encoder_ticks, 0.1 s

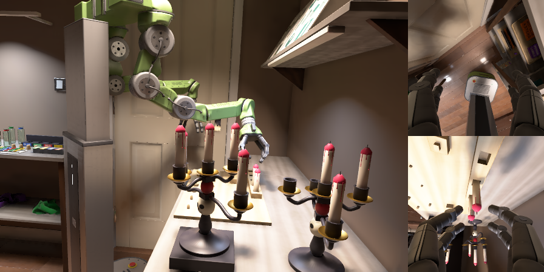R joints 14 -15 66 47 9 -133 56, 405 -442 943, -32 -56 -77, 87 -49 0, 45, tips 19 -31 147, 18 30 147, -18 31 146, -18 -31 146. L joints -2 -4 91 8 142 115 -116, 546 180 966, 0 0 -100, 17 -99 0, 126, tips 18 74 147, 18 -74 147, -18 -74 147, -18 74 147. Torso joints 789. Base. Camera -474 -1161 1217, 63 75 -17, 77 -64 4
2213,1873,2797,2581,2148,537,2682,45,19,-31,147,18,30,147,-18,31,146,-18,-31,146,2024,1999,3080,2134,3660,3358,726,126,18,74,147,18,-74,147,-18,-74,147,-18,74,147,789,0,0,2048

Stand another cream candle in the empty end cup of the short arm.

2222,1876,2779,2583,2131,565,2665,43,19,-29,146,18,28,146,-18,30,146,-18,-30,146,2024,1999,3080,2134,3660,3358,726,126,18,74,147,18,-74,147,-18,-74,147,-18,74,147,789,0,0,2048
